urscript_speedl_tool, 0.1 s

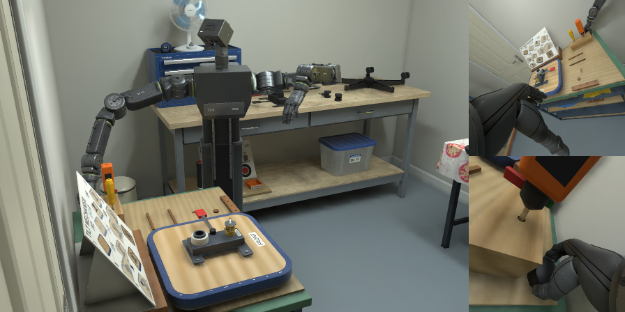R -600 859 1603, 0 100 0, -7 0 -100, 42, tips 13 12 104, 20 66 105, 5 67 105, -8 33 51, -17 33 46. L 227 520 1752, 0 100 0, 62 0 79, 81, tips 13 10 103, 18 -89 104, 3 -90 105, -11 -90 102, -24 -88 86. Base. Camera 890, 0 36 93, 100 1 0

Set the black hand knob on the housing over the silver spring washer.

speedl(in_tool([0.000, 0.001, -0.073, 0.00, 0.00, 0.00]), a=5) # right
rq_move(169) # right
set_thumb([0.000, 0.000, 0.000]) # right
set_index([0.000, 0.000, 0.000]) # right
set_middle([0.000, 0.000, 0.000]) # right
set_ring([0.001, -0.003, -0.020]) # right
set_little([0.003, 0.000, -0.010]) # right
speedl(in_tool([0.000, 0.000, 0.000, 0.00, 0.00, 0.00]), a=5) # left
rq_move(0) # left
set_thumb([0.000, 0.000, 0.000]) # left
set_index([0.000, 0.000, 0.000]) # left
set_middle([0.000, 0.000, 0.000]) # left
set_ring([0.000, 0.000, 0.000]) # left
set_little([0.000, 0.000, 0.000]) # left
set_base([0.000, 0.000, 0.00])
